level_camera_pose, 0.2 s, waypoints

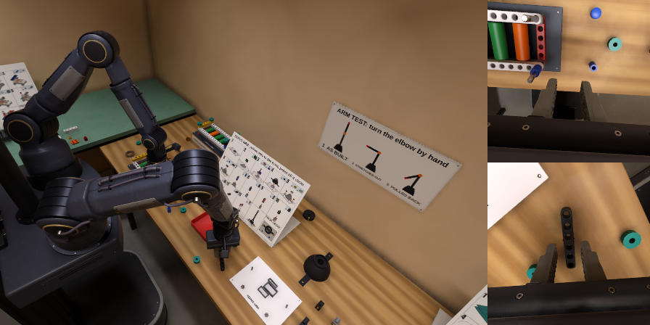R 4 884 510, 0 100 0, -98 0 -20, 30. L -262 797 759, 0 100 1, 65 0 -76, 30. Base. Camera 930, 6 65 75, 100 -10 0
R501721378500600500402500480030 L435699440500600501565500424030 B500500500

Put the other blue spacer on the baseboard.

L442719429500600500565500424030 B500501500
